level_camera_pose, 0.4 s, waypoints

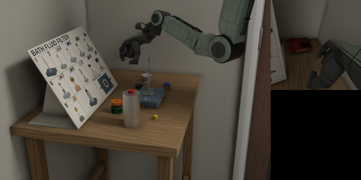R -50 441 1452, -32 93 -19, -54 -1 84, 31, tips 22 21 130, 22 91 132, 8 53 90, -13 48 79. Base. Camera 522, -1 37 93, 100 2 0
R487610613468593481446499584031t500500500i500500500m500500500r500500500 B500500500

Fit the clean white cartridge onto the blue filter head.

R506616606469593480445500583031r500500499
